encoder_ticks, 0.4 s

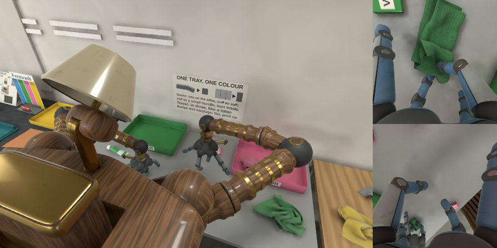R joints 47 100 -98 119 94 -78 -94, 588 -164 998, 0 0 -100, -97 26 0, 52, tips 0 -36 179, 144 0 160, 0 36 179, -144 0 159. L joints 48 89 -118 129 62 -79 -39, 525 225 830, 13 18 -97, 57 79 23, 7, tips 0 18 179, 129 0 171, -1 -9 179, -117 0 176. Torso joints 318. Base. Camera -244 -368 1908, 75 28 -60, 35 -94 -1
2579,3180,930,3404,3118,1159,984,52,0,-36,179,144,0,160,0,36,179,-144,0,159,2593,3060,703,3510,2749,1149,1608,7,0,18,179,129,0,171,-1,-9,179,-117,0,176,318,0,0,2048

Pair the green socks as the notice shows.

2579,3180,930,3404,3118,1159,984,53,0,-36,179,147,0,156,0,37,179,-147,0,157,2651,3069,753,3502,2835,1182,1569,0,0,3,170,129,0,171,0,14,163,-115,0,177,319,0,0,2048
